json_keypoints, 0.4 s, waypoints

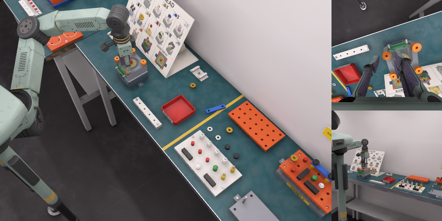R 668 -104 144, 0 0 -100, 57 82 0, 38. Base. Camera 44 -779 1144, 44 34 -83, 58 -81 -3
{"arm": {"points": [668.3, -103.5, 263.7, 651.4, -127.6, 143.8, 684.8, -79.6, 143.7]}, "base": [0.0, 0.0, 0.000]}

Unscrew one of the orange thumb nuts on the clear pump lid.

{"arm": {"points": [668.5, -103.5, 237.2, 651.5, -127.5, 117.3, 685.4, -79.8, 117.2]}}
